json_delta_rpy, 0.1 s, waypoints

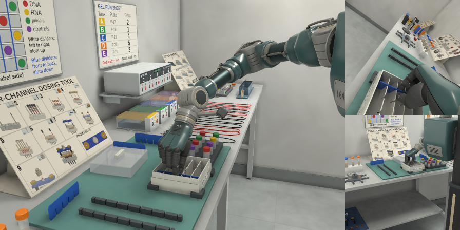R 458 -137 52, 5 9 -99, 45 89 10, 0, tips 15 37 125, 17 56 126, 6 45 63, -10 43 56, -22 41 51. Camera 420 603 439, 6 -96 -28, -100 -6 -2

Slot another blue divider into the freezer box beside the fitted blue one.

{"arm": {"position": {"x": -0.1, "y": 0.0, "z": 0.0}, "rotation": {"roll": 0.3, "pitch": 0.1, "yaw": -0.3}, "grip": 0.05, "thumb": {"thumb_x": 0.1, "thumb_y": -4.1, "thumb_z": 0.0}, "index": {"index_x": -0.9, "index_y": 4.3, "index_z": 0.1}, "middle": {"middle_x": 0.0, "middle_y": 0.0, "middle_z": 5.0}, "ring": {"ring_x": 0.0, "ring_y": -1.0, "ring_z": 5.0}, "little": {"little_x": 0.0, "little_y": -1.0, "little_z": 4.0}}}
